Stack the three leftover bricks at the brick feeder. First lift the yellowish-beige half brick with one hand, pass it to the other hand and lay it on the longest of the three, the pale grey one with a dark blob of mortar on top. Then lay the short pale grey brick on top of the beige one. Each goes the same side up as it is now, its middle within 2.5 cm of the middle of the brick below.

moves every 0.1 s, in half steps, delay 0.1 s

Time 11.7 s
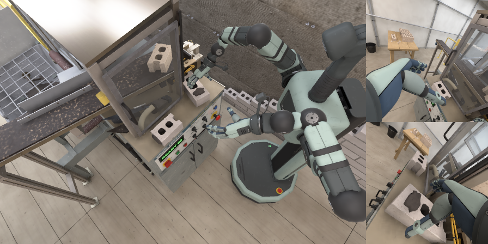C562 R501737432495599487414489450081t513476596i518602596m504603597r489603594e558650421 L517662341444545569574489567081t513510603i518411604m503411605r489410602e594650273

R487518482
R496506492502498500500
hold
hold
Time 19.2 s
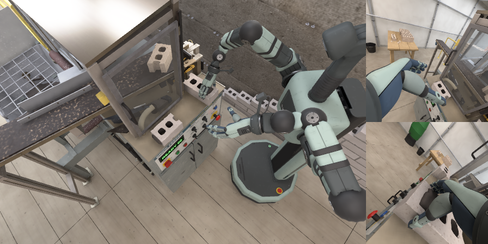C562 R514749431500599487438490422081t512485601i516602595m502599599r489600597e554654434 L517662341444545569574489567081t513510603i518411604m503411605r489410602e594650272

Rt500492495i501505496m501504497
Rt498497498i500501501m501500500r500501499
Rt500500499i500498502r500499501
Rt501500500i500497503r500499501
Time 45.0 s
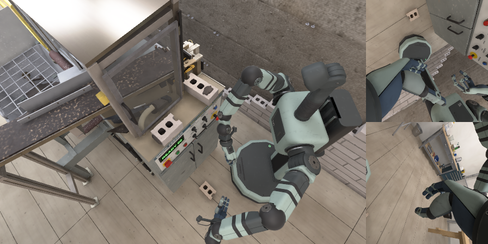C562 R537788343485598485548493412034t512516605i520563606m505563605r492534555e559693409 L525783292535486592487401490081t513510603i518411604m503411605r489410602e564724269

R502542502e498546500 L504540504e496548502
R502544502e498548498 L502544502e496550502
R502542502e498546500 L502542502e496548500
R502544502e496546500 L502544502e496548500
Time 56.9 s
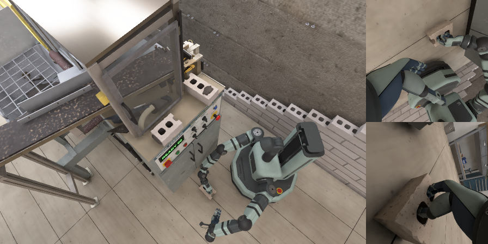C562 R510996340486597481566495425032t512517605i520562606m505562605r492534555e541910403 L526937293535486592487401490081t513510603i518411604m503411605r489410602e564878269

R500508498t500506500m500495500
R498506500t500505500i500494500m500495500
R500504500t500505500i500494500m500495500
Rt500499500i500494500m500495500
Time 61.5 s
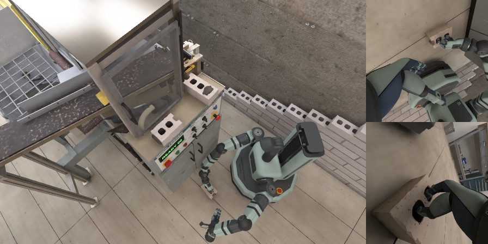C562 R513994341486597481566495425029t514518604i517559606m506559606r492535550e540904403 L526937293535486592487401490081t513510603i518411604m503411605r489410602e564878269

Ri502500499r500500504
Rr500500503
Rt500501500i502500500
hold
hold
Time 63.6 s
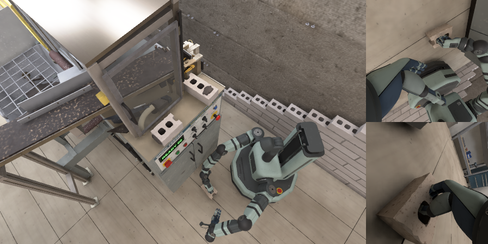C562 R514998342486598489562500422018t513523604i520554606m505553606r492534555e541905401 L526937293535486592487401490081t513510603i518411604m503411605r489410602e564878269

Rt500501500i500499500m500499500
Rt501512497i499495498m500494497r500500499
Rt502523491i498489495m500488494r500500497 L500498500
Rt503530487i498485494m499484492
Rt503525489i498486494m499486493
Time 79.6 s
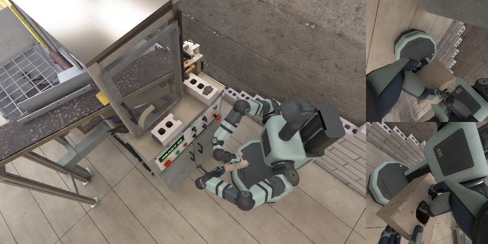C562 R548822352505599485596500527013t514525604i520551605m507551605r492537546e557752405 L534826348578482559485402490062t513497604i518422605m503424605r489421602e551773289

hold
hold
R504488504t503528487i498487495m497485493 L504494500
R502482504e498492504 L504490500e498494502
R502474502e498484504 L502482502t501467495i499521499r501506500e498488502
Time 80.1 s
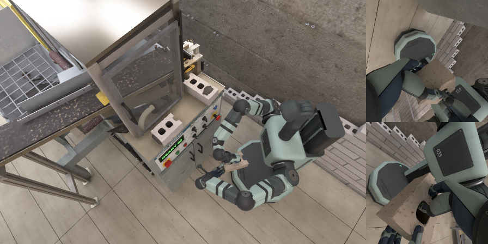C562 R548821352505599484596500527013t514525604i520551605m506551606r492537546e557751405 L534826348578482559485402490062t514497604i518422605m503424605r489421602e551772289

R502468502e498478504 L502476502e496480504
R504462504e498474502 L502470502e496474504
R504456504e498466502 L502464502e496468504
R502450502m499487493e498460502 L502456502e498462504
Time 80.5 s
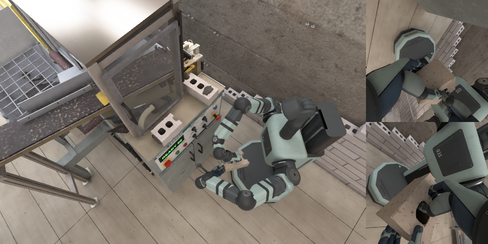C562 R548815352505599485596500527013t514525604i520551605m505551606r492537546e557745406 L534820348579482559485402490061t514497604i518422605m503424605r490421602e551766289

R502444502e496458504 L502450502e498458504
R502438504e496458506 L502446502e500454504
R502438504e496458506 L502446502e500456502
R504446502e498458504 L504452502e498460504
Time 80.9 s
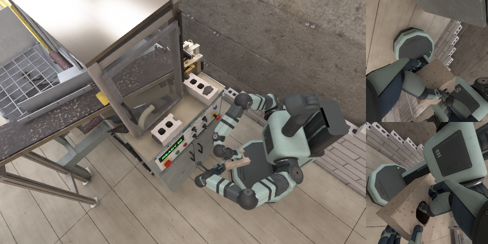C562 R548804352505599485596500527013t514525604i520552605m504551606r492537546e557735406 L534809348578482559485402490061t514497604i518422605m503424605r490421602e552756289

R504448502e498460504 L504456500e496460504
R502448504e496460504 L502456502t499467495e496460504
R502448504e496460504 L502454502e498460504
R502450504t502528487e498460502 L502458502e496462504
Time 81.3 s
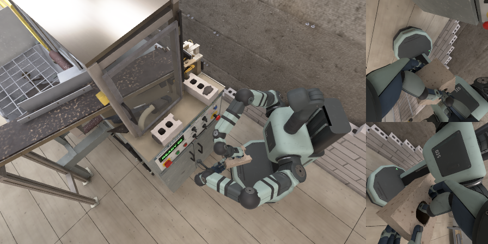C562 R548796352505599485596500528013t514525604i520552605m504551606r492537546e557728406 L534801348579482559485402490061t513497604i518422605m503424605r490421602e552749289

R502450504e498460502 L502458502e496462504
R502448504e496460502 L502454502e498460504
R504448502e496460502 L504456502e498460504
R504450502e498460502 L504458502e496462504
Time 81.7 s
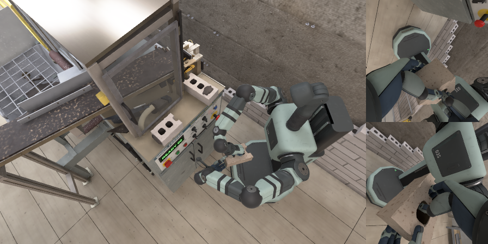C562 R548787352505599485596500527013t513525604i520552605m504551606r492537546e557719406 L534792348578482559485402490061t513497604i518422605m503424605r490421602e552740289

R504448502e498460504 L504456502e496460504
R502448504e496460504 L502456502e498460504
R502448504e496460502 L502456502e496460504
R502446504e496458502 L502454502e496458504
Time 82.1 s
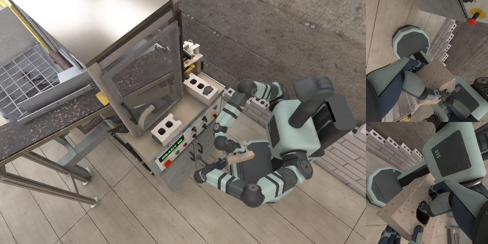C562 R548777352505599485596500527013t513525604i520552605m504551606r492537546e557708406 L534782348578482559485402490061t513497604i518422605m503424605r490421602e552729289

R504448504e498458502 L504456502e496460504
R504450504e498460502 L504458502e496462504
R504448502e496460504 L502456502e496460504
R502446502e496460504 L502454502e496460504
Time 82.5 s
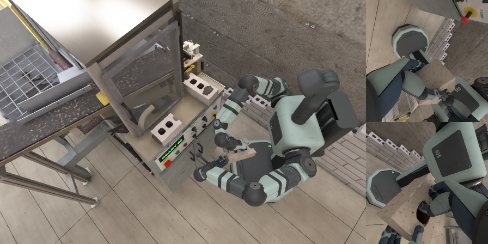C562 R548768352505599485596500527013t513525604i520552605m504551606r492537546e557699406 L534772348578482559485402490061t513497604i518422605m503424605r490421602e552719289

R502448504t501528487e496460502 L502456502e496460504
R504448504e496460502 L504456502e496460504
R504446504e496460504 L504454502e496460504
R504448504e496460504 L504456502e496460504
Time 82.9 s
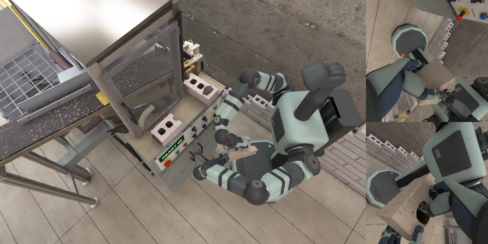C562 R548759352505599485596500527013t513526604i520552605m504551606r492537546e557690406 L534763348578482559485402490061t513497604i518422605m503424605r490421602e552710289

R502448504e496460502 L502456502e496460504
R502448504e496458502 L502456502e496460504
R504448504e498458502 L502456502e496460506
R504446504e498460504 L504454504e496460506
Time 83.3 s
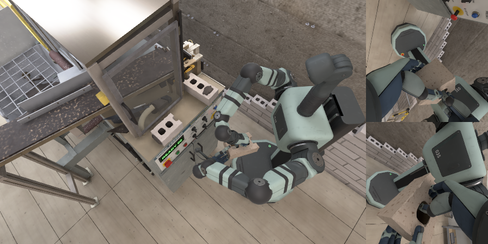C562 R548750352505599485596500527013t513525604i520551605m504551606r492537546e557680406 L534754348578482559485402490061t513497604i518422605m503424605r490421602e552701289

R504448504e496462504 L504456504e496460504
R504448502e496460504 L504456502e496460504
R504448502e496460502 L504456502e496460506
R504448504e496460502 L502456502e496460506
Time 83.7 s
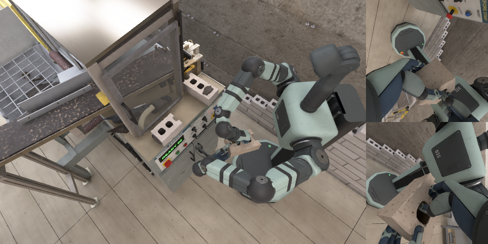C562 R548741352505599485596500527013t513526604i520552605m504551606r492537546e557671406 L534745348578482559485402490061t513497604i518422605m503424605r490421602e552692289

R502450504e496460502 L502456504t501467496r500507501e496460506
R504448504e496460502 L504456502e496460506
R504448504e496460502 L504458502e496462506
R504454504e496462500 L504462504r500506500e494464504
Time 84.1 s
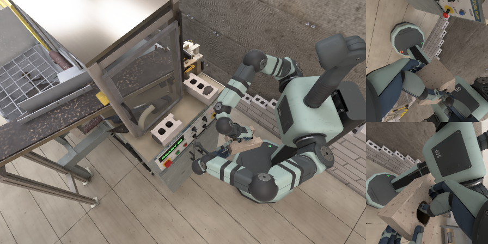C562 R548732352505599485596500527013t513526604i519552605m504551606r492537546e557662406 L534736348578482559485402490062t513497604i518422605m503424605r489421602e552683289

R504462504e498462498 L504468504e492468506
R504468502e498472498 L504476502e494476506
R502474502e496486496 L502482502e498486506
R502482504e496498500
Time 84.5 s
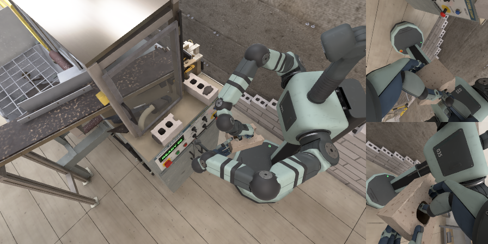C562 R548727352505599485596500527013t513526604i519552605m504551606r492537546e557656405 L534731348578482559485402490062t513497604i518422605m503424605r489421602e551678289

Re498502504
L504496504
hold
hold
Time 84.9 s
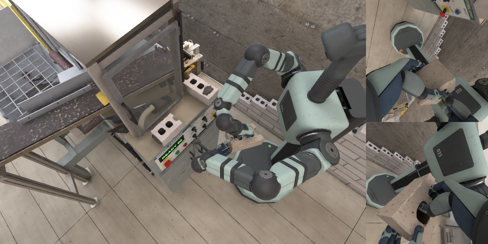C562 R548726352505599485596500527013t513526604i519552605m504551606r492537546e557656405 L534731348579482559485402490062t513497604i518422605m503424605r489421602e551677289

hold
R504498502t500515495i499493498m500493497
Rt501500500i500499500m500499500
Rt500499500i500501500m500501500
Lt502469495r500508501
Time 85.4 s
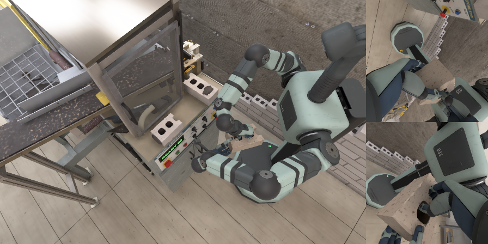C562 R548727352505599484596500527016t513524604i520553606m504552606r492537546e557656405 L534731348579482559485402490061t512495605i518420605m503423605r489419602e551677289

Rt500500499i500501499m500500499 Li499525500m501512499
Rt500499500m500501500
Rt500495500i500505500m500505500 Lt504473496m501512499
Ri500506500m500506499r500499504
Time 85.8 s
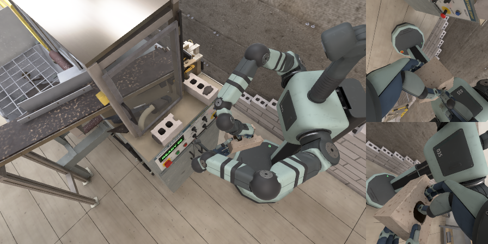C562 R548726352504599484596500527019t513523604i520554605m504554606r492537546e557656405 L534731348579484559487401490060t512493605i518418605m504423605r490416601e551677289

Rt500497500i500504500m501504499
Ri500501500r500499504
Rr500499504
Rt500501500r500499504
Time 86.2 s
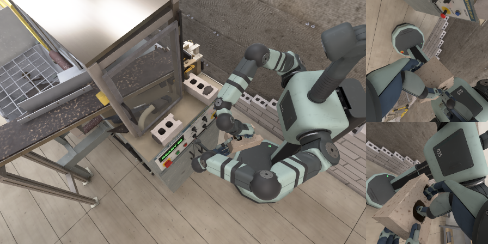C562 R548726352505599484596500527027t513519604i520559605m505559605r492535551e557656405 L534731348579484559487401490060t513493605i518418605m504423605r490416601e551676289

Rr500499504
hold
hold
hold
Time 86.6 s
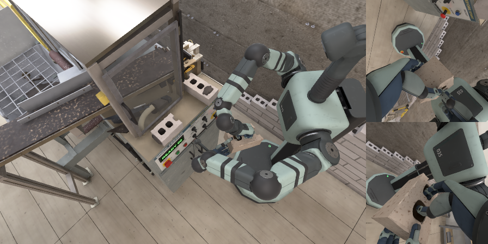C562 R548726352505599485596500527026t513520604i520559605m505559605r492534555e557656405 L534731348579484559487401490060t513493605i518418605m504423605r490416601e551676289

R504498504
R506498506
hold
R506498504 Li499527500m500511499
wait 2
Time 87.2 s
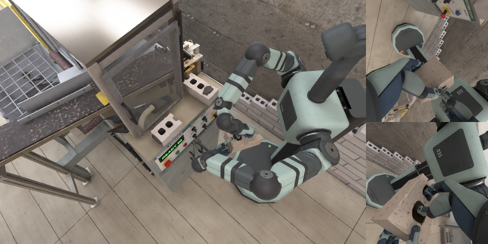C562 R548726352505599484596500527026t513520604i520559605m505559605r492534555e558655405 L534731348579484559487401490060t513493605i518418605m503423605r490416601e551676289

R502488504
R500474506
R502458510
R505446518500502500500
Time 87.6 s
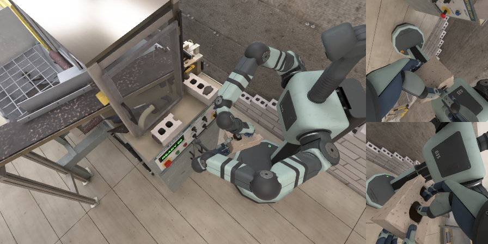C562 R548721353505599484596500527026t513520604i520559605m505559605r492534555e557654408 L534731348579484559487401490060t513493605i518418605m503423605r490416601e551676289

R500452542500510500500
R493466570502522500500
R488488595504530500500
R486504605504536498500
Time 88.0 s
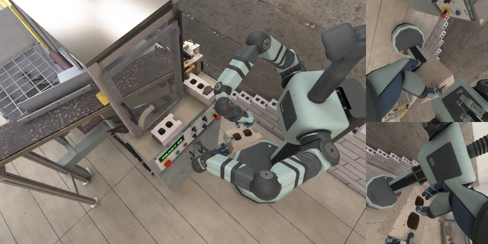C562 R546715366502599485599500514026t513520604i520559605m505559605r492534555e560648420 L534731348579484559487401491059t514493605i517418604m503424605r490416601e551676289

R486512599502538498500
R487510589502538498500
R491508580504538500500e526484553
R495508574504538500500e526486551 Lt500474495i500528499m501509499
